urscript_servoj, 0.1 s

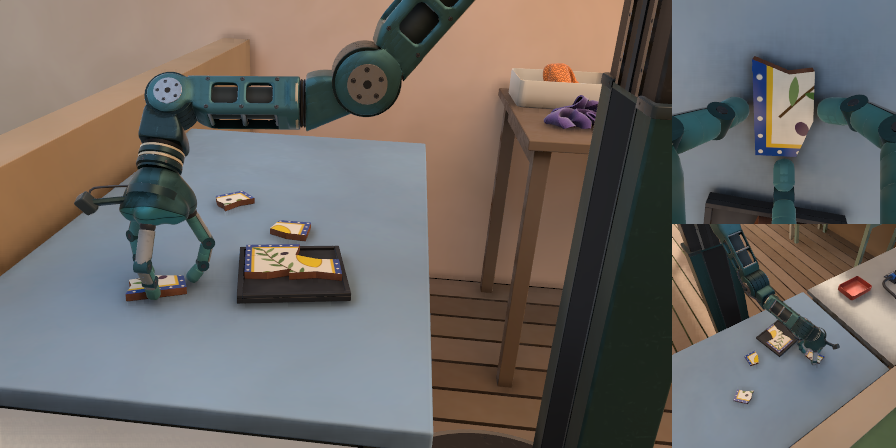R joints -7 31 58 40 -83 97, 544 131 20, 0 0 -100, -4 -100 0, 59, tips 0 -39 152, 32 19 152, -33 19 152. Torso joints 693. Base. Camera 229 915 452, 9 -92 -39, -99 -11 3
servoj([-0.1289, 0.5345, 1.0146, 0.6959, -1.4471, 1.6862])
rq_move(152)
set_thumb([0.000, -0.039, 0.152])
set_index([0.032, 0.019, 0.152])
set_middle([-0.033, 0.019, 0.152])
set_torso([0.693])
set_base([0.000, 0.000, 0.0000])

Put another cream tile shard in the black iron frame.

servoj([-0.1285, 0.5361, 0.9923, 0.6982, -1.4296, 1.6721])
rq_move(146)
set_thumb([0.000, -0.040, 0.152])
set_index([0.034, 0.020, 0.152])
set_middle([-0.034, 0.020, 0.152])
